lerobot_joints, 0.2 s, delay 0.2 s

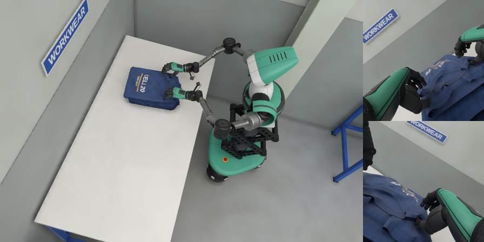R joints 80 49 -82 100 -4 -42 89, 695 -136 920, 65 15 -74, 74 7 67, 33, tips 14 23 125, 21 70 126, 4 70 125, -13 71 122, -28 73 110. L joints 112 38 -113 109 16 -55 103, 638 48 937, 52 -15 -84, -84 8 -54, 32, tips 15 -23 124, 21 -71 125, 4 -70 125, -12 -71 121, -28 -73 110. Torso joints 193. Base. Camera 617 1297 2623, -4 -53 -85, -99 -12 12
{"right_j1.pos": 79.5, "right_j2.pos": 48.9, "right_j3.pos": -81.6, "right_j4.pos": 100.2, "right_j5.pos": -4.4, "right_j6.pos": -41.7, "right_j7.pos": 89.2, "right_grip.pos": 34, "right_thumb_x.pos": 14.5, "right_thumb_y.pos": 22.7, "right_thumb_z.pos": 124.5, "right_index_x.pos": 20.8, "right_index_y.pos": 70.3, "right_index_z.pos": 125.6, "right_middle_x.pos": 4.0, "right_middle_y.pos": 70.3, "right_middle_z.pos": 125.5, "right_ring_x.pos": -12.9, "right_ring_y.pos": 71.3, "right_ring_z.pos": 121.5, "right_little_x.pos": -27.6, "right_little_y.pos": 73.0, "right_little_z.pos": 109.5, "left_j1.pos": 111.7, "left_j2.pos": 38.3, "left_j3.pos": -112.5, "left_j4.pos": 109.0, "left_j5.pos": 15.8, "left_j6.pos": -55.0, "left_j7.pos": 102.8, "left_grip.pos": 33, "left_thumb_x.pos": 14.9, "left_thumb_y.pos": -23.4, "left_thumb_z.pos": 124.2, "left_index_x.pos": 20.9, "left_index_y.pos": -70.5, "left_index_z.pos": 125.2, "left_middle_x.pos": 4.0, "left_middle_y.pos": -70.1, "left_middle_z.pos": 124.9, "left_ring_x.pos": -12.5, "left_ring_y.pos": -70.7, "left_ring_z.pos": 121.5, "left_little_x.pos": -28.0, "left_little_y.pos": -72.8, "left_little_z.pos": 109.6, "t1.pos": 192.9, "forward.pos": 0.0, "left.pos": 0.0, "turn_left.pos": 0.0}

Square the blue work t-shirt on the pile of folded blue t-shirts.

{"right_j1.pos": 79.4, "right_j2.pos": 48.8, "right_j3.pos": -81.6, "right_j4.pos": 100.1, "right_j5.pos": -4.4, "right_j6.pos": -41.7, "right_j7.pos": 89.3, "right_grip.pos": 33, "right_thumb_x.pos": 15.1, "right_thumb_y.pos": 22.6, "right_thumb_z.pos": 124.6, "right_index_x.pos": 20.7, "right_index_y.pos": 70.0, "right_index_z.pos": 124.9, "right_middle_x.pos": 4.0, "right_middle_y.pos": 70.8, "right_middle_z.pos": 125.8, "right_ring_x.pos": -12.8, "right_ring_y.pos": 71.4, "right_ring_z.pos": 121.5, "right_little_x.pos": -27.5, "right_little_y.pos": 72.9, "right_little_z.pos": 109.5, "left_j1.pos": 111.0, "left_j2.pos": 38.6, "left_j3.pos": -112.5, "left_j4.pos": 108.9, "left_j5.pos": 14.0, "left_j6.pos": -55.2, "left_j7.pos": 103.8, "left_grip.pos": 33, "left_thumb_x.pos": 15.2, "left_thumb_y.pos": -23.5, "left_thumb_z.pos": 123.8, "left_index_x.pos": 20.9, "left_index_y.pos": -70.7, "left_index_z.pos": 125.2, "left_middle_x.pos": 4.0, "left_middle_y.pos": -70.1, "left_middle_z.pos": 124.9, "left_ring_x.pos": -12.5, "left_ring_y.pos": -70.6, "left_ring_z.pos": 121.5, "left_little_x.pos": -27.9, "left_little_y.pos": -72.7, "left_little_z.pos": 109.6, "t1.pos": 193.0, "forward.pos": 0.0, "left.pos": 0.0, "turn_left.pos": 0.0}
